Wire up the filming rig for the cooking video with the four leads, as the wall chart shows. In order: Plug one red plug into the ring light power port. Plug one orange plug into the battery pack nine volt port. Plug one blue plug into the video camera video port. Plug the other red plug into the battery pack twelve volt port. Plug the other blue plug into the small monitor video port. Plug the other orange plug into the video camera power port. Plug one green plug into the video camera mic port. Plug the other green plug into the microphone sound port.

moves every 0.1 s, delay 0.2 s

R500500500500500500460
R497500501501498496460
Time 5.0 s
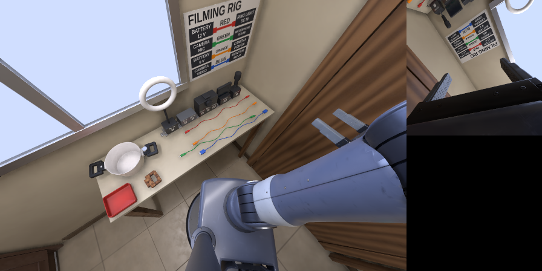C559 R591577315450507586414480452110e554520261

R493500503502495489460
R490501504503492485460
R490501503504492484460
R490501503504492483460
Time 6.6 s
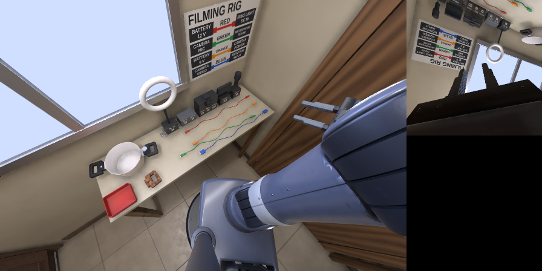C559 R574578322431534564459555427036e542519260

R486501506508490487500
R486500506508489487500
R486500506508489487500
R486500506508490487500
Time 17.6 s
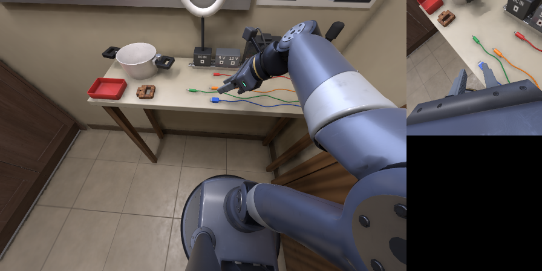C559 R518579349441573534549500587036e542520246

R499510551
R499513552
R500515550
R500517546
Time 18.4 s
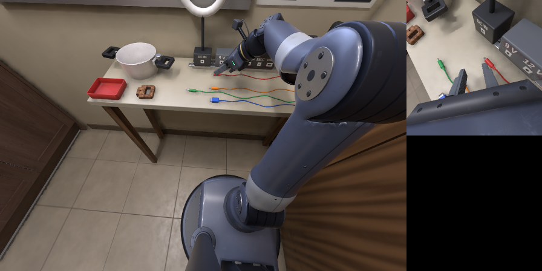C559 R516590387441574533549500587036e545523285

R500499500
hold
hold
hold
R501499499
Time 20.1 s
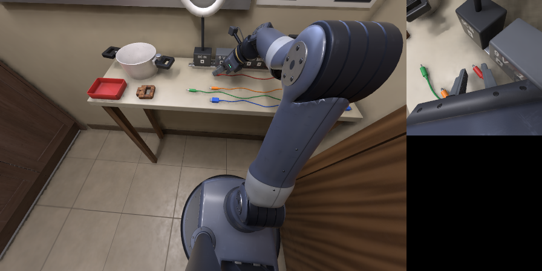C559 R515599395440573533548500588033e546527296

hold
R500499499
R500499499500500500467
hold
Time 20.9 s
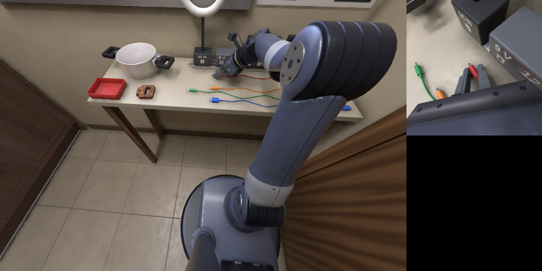C559 R515602395440573533548500588014e546527297

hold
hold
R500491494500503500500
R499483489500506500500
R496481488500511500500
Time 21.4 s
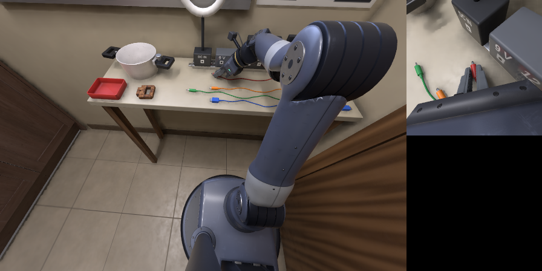C559 R515602395440573533549501587011e546527297

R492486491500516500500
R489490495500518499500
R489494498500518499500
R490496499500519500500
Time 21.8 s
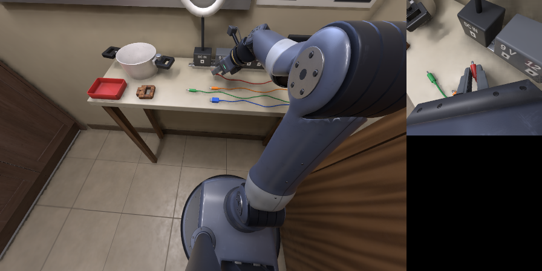C559 R512595391448573544565500576013e544523286

R490496500500519500500
R489497500499519500500
R489498501499518500500
R490498502500519500500
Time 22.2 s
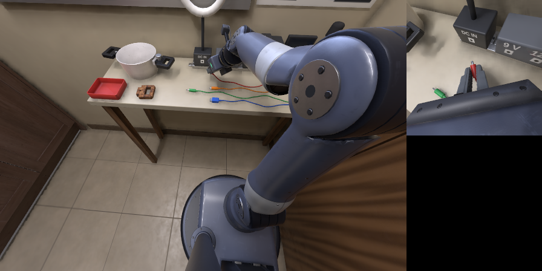C559 R507593391463574557584500555012e541521278

R490498502500519500500
R490498503500519501500
R490498504500519501500
R491498505500519500500
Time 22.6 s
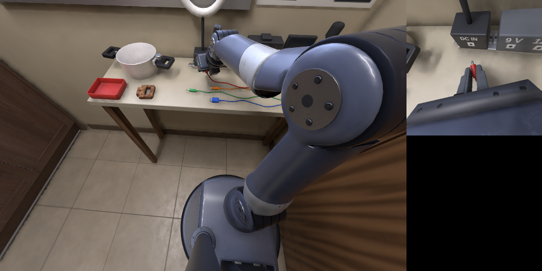C559 R503592392480574564596500529012e539521277

R492499506500519500500
R496502511500516500500
R500503514500512500500
R501502510500507500500
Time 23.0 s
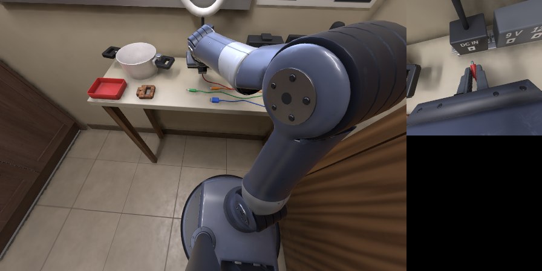C559 R499592395499574567600500502012e534522280

hold
hold
hold
R502499504499497501500
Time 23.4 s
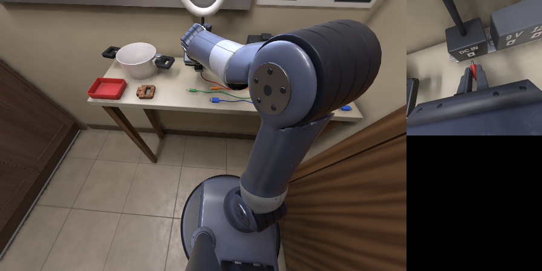C559 R499593398505574567600500493012e531524285

R502498509499496501500
R502498510499497500500
R501498509499498500500
R501499508
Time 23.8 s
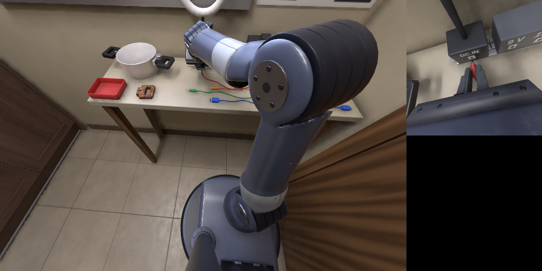C559 R499593401502575566600500497012e531524286

R502500508
R502499512
R502499516
R502498515503500500500
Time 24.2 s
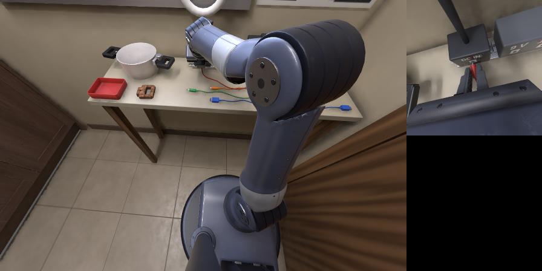C559 R499593403501577564600500498012e531525290

hold
hold
hold
R501496502
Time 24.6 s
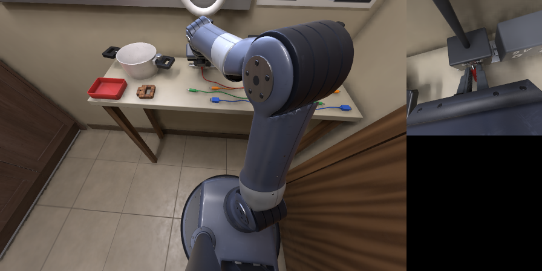C559 R499593406501577564600500498012e530526292

R501496499
R501498498
hold
hold
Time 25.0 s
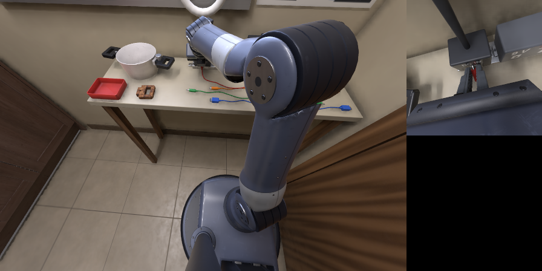C559 R499593405501575566600500498012e531526291

R500499499
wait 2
R495502495501495500500
R489505490501490500500
R488507489501489500500
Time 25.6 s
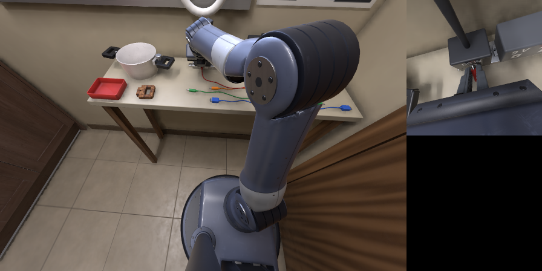C559 R499593405501575566600500498012e531525290

R491508491501491500500
R495509494500495501500
R498510497500497501500
R500511499500499500500
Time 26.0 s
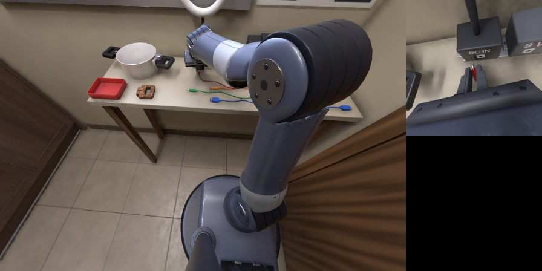C559 R495595401493574566599500511012e531524288

R501511499
hold
R501505498
hold
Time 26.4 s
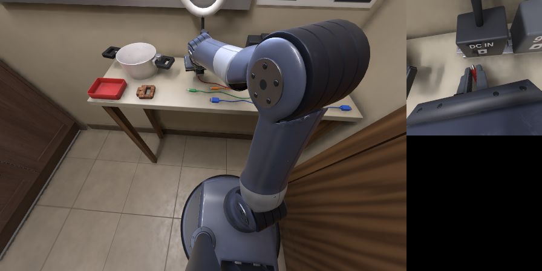C559 R494600401490574567599500515012e531525288

hold
R501503498499500500515
hold
hold
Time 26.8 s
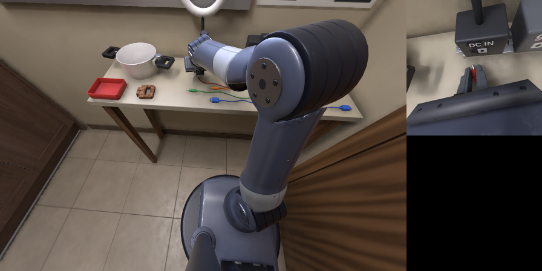C559 R494600401490574567599500515012e531525288

hold
hold
hold
R500499499501494500500
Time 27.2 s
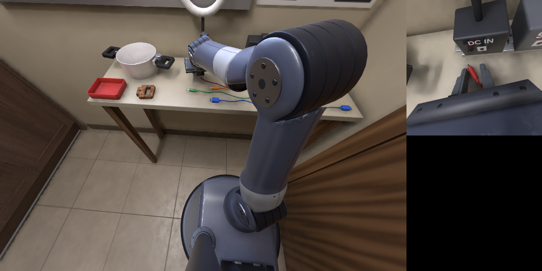C559 R494601400490574566599500515027e531525289

R499499498501487500500
R499499497501485501500
R499500497501485501500
R499500497502487500500
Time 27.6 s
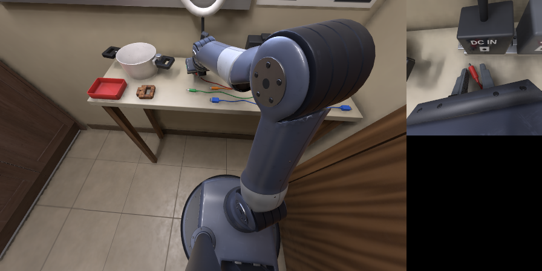C559 R493601400482574565596500527027e532525288

R500501498501489500500
R500501499
R501500499500498500500
R500500499
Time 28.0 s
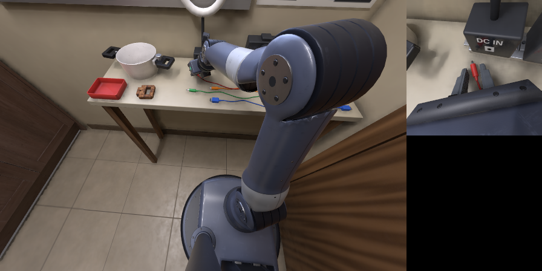C559 R493602399470573562590500544027e534524288

R500500499501500500473
hold
hold
hold
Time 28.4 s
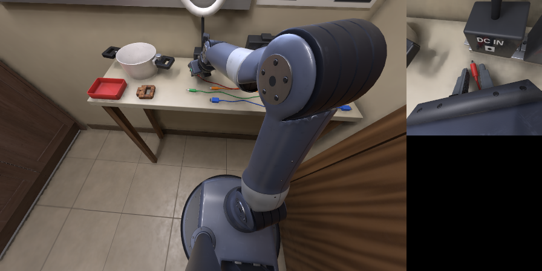C559 R493602399469572562590500545020e534524288

R501499500
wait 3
R500492494499501500500
R500484489499502500500
R502481487500506500500
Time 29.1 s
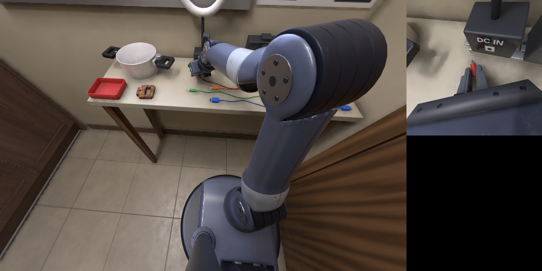C559 R493602399470572562590500544011e534524288

R504485489500510500500
R505490493500513500500
R507494497500516500500
R508496499500517500500
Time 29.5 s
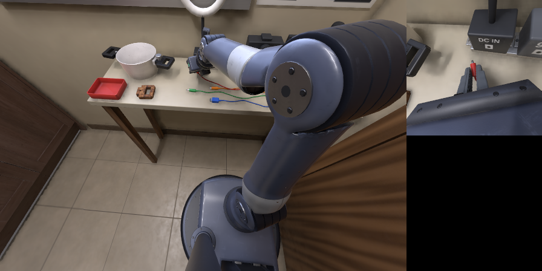C559 R493595394475573564593500536011e536522282

R508496499500517500500
R508496501500517500500
R508497504500517500500
R506500509500512501500
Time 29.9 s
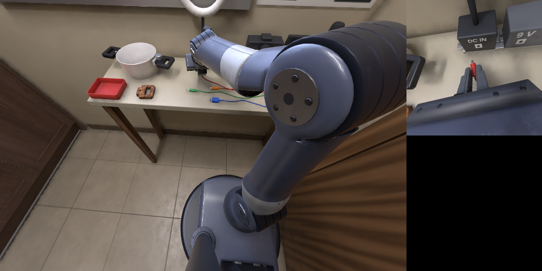C559 R496593394492573568599500512011e534522280

R504502512500507501500
R503502509500503500500
hold
hold
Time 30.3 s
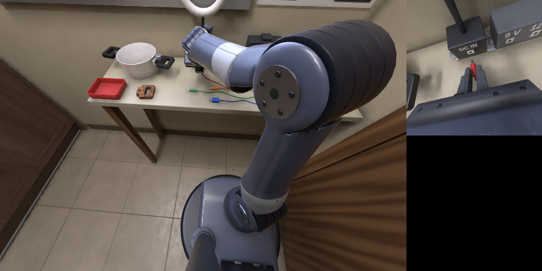C559 R499593397504573568600500494011e532523284

hold
R500498503500501500500
R500497507499502500500
R500498508
R501499506
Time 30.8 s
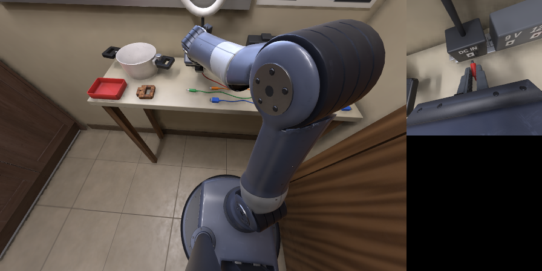C559 R499593399505573568600500492011e531524285

R501499506
R501499508
R501499510
R501499511
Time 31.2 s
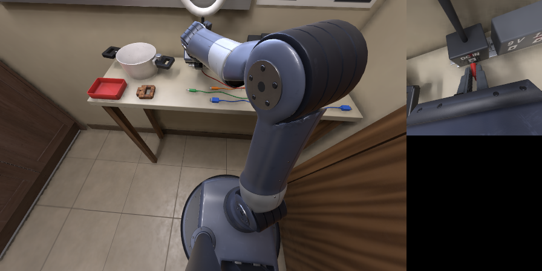C559 R499593401506573568600500491011e530525288

R501499510
hold
hold
R500499501
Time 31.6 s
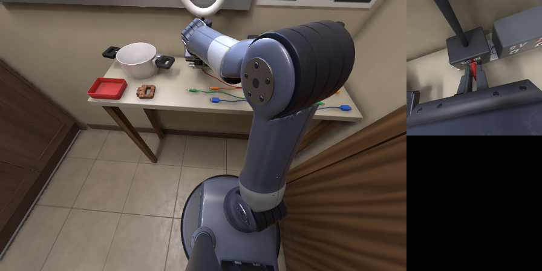C559 R499593404506574566600500491011e530526291

R500499498
R500499497
hold
hold
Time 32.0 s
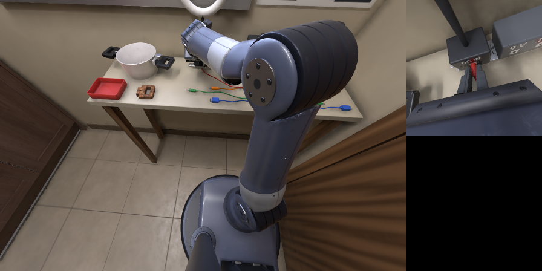C559 R499593404506573568600500491011e530525289

R500499498500500500513
R500499499
hold
hold
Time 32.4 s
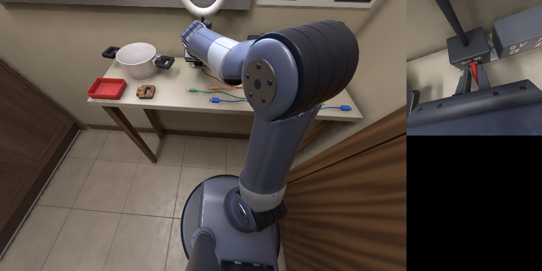C559 R499593404506573568600500491021e530525289

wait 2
R501492493500499500500
R501485487500497500503
R501484485500492501500
R502489487499486500500
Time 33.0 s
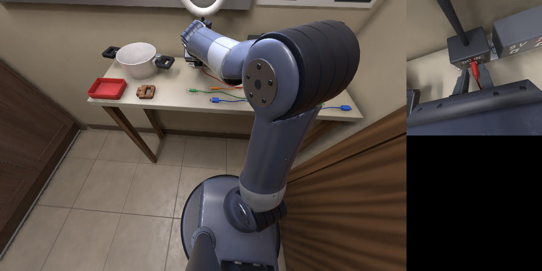C559 R499592403506573568600500492024e530525288

R503494490499482500500
R503496492500482500500
R504497492500482500500
R504498493500482500500
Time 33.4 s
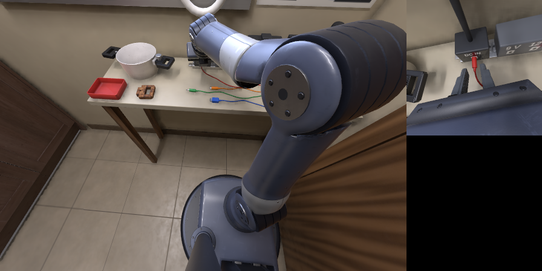C559 R499587397493574567599500511027e535522281

R504498493500481500500
R503498492500482500500
R503498492500482500500
R503499492500481499500
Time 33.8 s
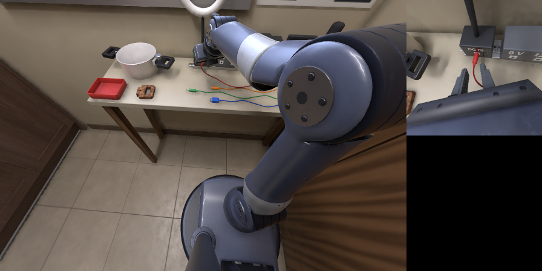C559 R501586394475574562593500538027e538521278

R504499492500481499500
R504500491500482500500
R503500491500482500500
R503500492500482500500
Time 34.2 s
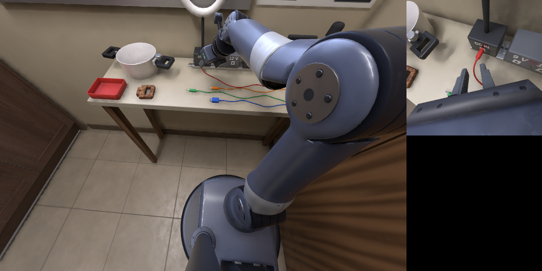C559 R502586391459574553579499562027e540521278

R504500492500481500500
R504501491500481500500
R505501490500482500500
R506502489499482500500
